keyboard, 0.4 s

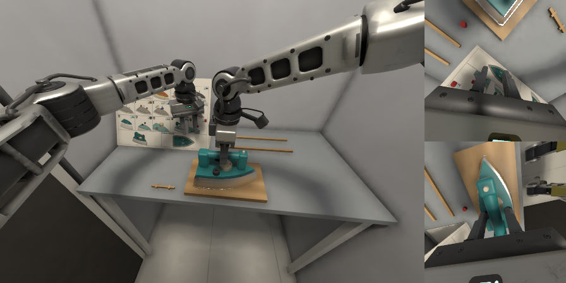R 35 298 317, -2 100 0, -11 0 -99, 40. L -88 303 462, 0 100 0, -93 0 -37, 33. Base. Camera 417, 0 61 79, 100 0 0

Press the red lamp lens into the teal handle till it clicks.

R> d10 r37 w2 q4 L> d14 f6 s3 q1
